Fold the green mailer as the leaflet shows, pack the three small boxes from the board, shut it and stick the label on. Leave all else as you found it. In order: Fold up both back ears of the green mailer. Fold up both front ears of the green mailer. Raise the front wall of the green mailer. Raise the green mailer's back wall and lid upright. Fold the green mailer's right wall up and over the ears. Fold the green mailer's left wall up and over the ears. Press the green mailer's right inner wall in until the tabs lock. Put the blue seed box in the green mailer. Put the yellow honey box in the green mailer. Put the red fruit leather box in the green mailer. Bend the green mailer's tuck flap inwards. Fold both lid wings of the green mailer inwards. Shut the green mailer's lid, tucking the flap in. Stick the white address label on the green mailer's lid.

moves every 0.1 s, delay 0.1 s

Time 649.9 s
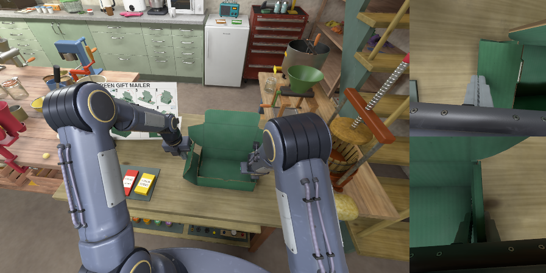C546 R555680368518588544598486490018e539560306 L479664376521597511597481486008e442553320 E511547

L528489499517497512540
L528494500518497509540
L531499500516498505536
R493511501 L531503500513499502500
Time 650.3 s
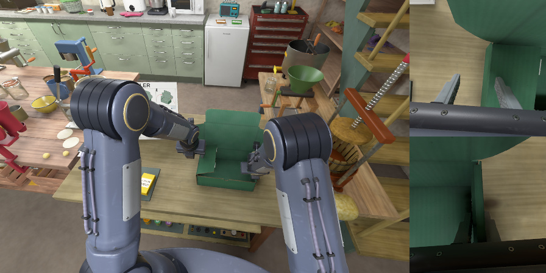C546 R555680368518588544598485489019e539560306 L489660376506594534599498488065e462545311 E511547

L521504499508500501500
hold
L500500500
L499500500
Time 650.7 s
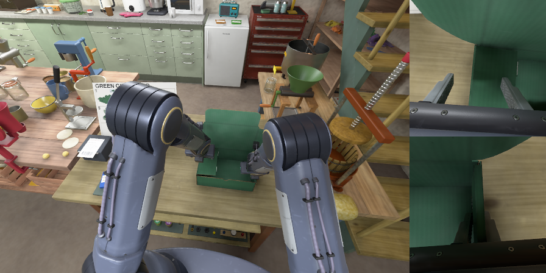C546 R554680369518588545598486489018e538560306 L496661375505590542599500488080e476545307 E511547

L500501500500500500470
R493511501501499499507 L503509501500501500500
L507518502500502500460
L506523502500502500460
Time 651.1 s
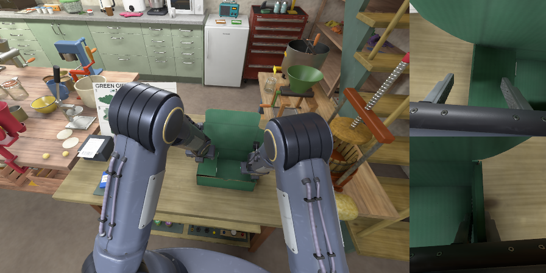C546 R554680369518588544598486489019e539560306 L497663376506590542599500487080e476546308 E511547

L502524501500501500460
L497523500500500500472
L495521500
L495521500
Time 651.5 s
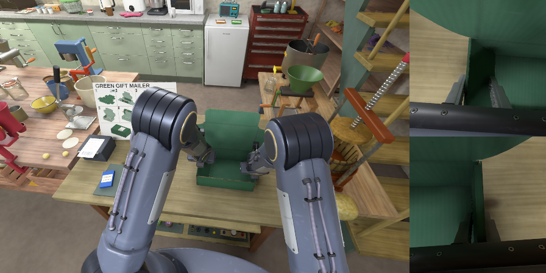C546 R554680368517588544598486490018e539560306 L497673376507591542599500486037e481552313 E511547

L495519500500500500480
L493511501
L492504501
L494502500
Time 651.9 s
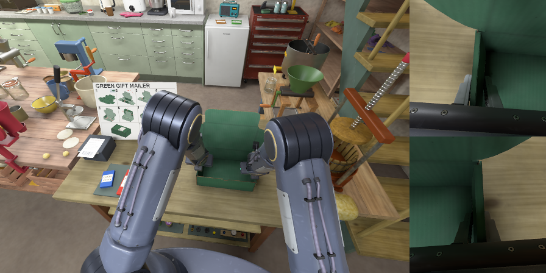C546 R554680369517588544598486490018e539560306 L495678377507590542599499486019e484556317 E511547

hold
hold
L496500500500500501490
hold
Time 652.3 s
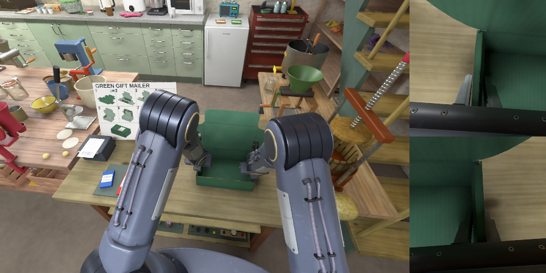C546 R554680369517588544598486490018e539560306 L495679377507590542599499485018e482556317 E511547

hold
L497500500
hold
hold
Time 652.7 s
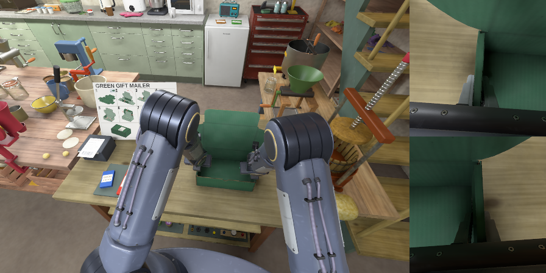C546 R554680368517588544599486490018e539560306 L494679377507590542599500485011e483556317 E511547

hold
hold
L500500500
L500505500
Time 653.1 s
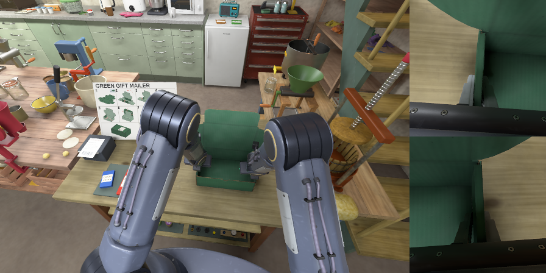C546 R554680368517588544598486490018e539560306 L494679377506590542599500486010e483556317 E511547

L499510500
L499515500
L499518499
L499516499
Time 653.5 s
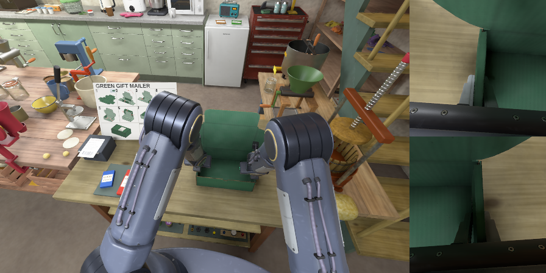C546 R554681369517588544598486490018e539560307 L494680377506590543599500486010e484557318 E511547

L499514499499501500500
hold
hold
R498507501502500499510 L500510501
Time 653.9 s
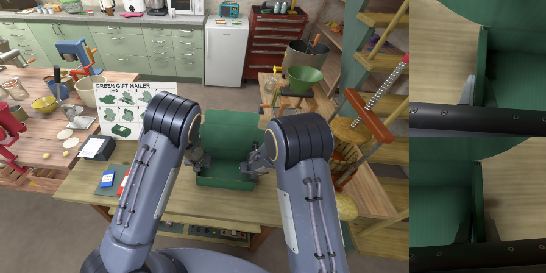C546 R554680369517588544598486490018e539560307 L494681377506591541599500486010e483558319 E511547

R499503500502500500506 L500508501
R499500499501501502500 L500507501
R499497499500502505500e518495500 L499505501
R499496499499503508500
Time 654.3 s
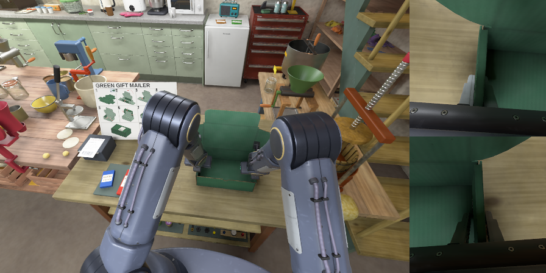C546 R554680368515589544599488489024e542559306 L494681377506591540599500486009e483557319 E511547

R498494500499503510500
R497494501500501508500
hold
hold
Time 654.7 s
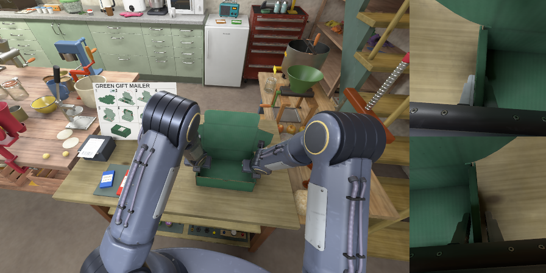C546 R553679367506591541599499486024e557558305 L493681376506591540599500486009e483558319 E511547

hold
hold
hold
R501501500494500500500
R502502500488500501496
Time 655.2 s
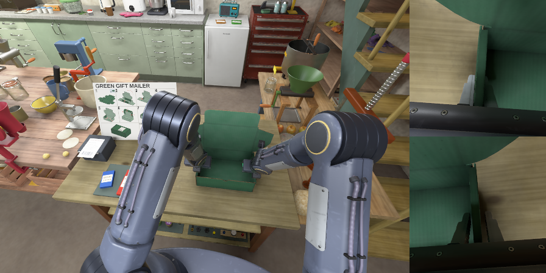C546 R553679367506591542599500487024e558557305 L494681376506591540599500486009e483558319 E511547

R503501500488501502500
hold
hold
R499499499500500500496
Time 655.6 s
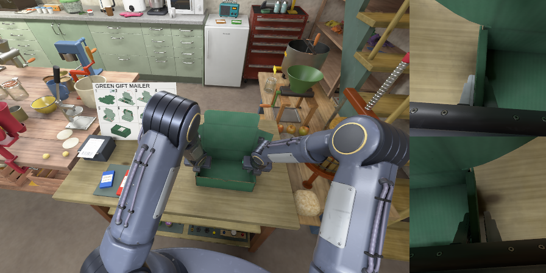C546 R553679367505596529599499486020e573562306 L493681376506591540599500486009e483558319 E511547

hold
R500500499500500500496
hold
R500500499500500500497
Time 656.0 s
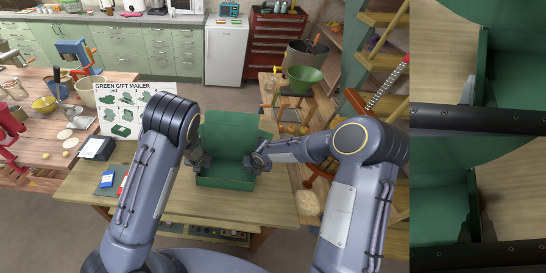C546 R553679367505596529599499486012e573562306 L494681376506591540599500486009e483558319 E511547

hold
R501500500500500500497
hold
hold
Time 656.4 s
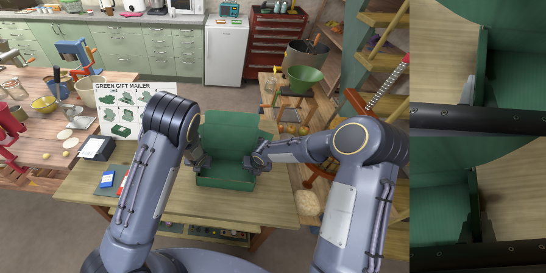C546 R553679367504596529599500486010e573563306 L494681376506591540599500486009e483558319 E511547

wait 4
R501500499500500501500
R500500500501500505500
R499499500501500508500
R499499500501500510505
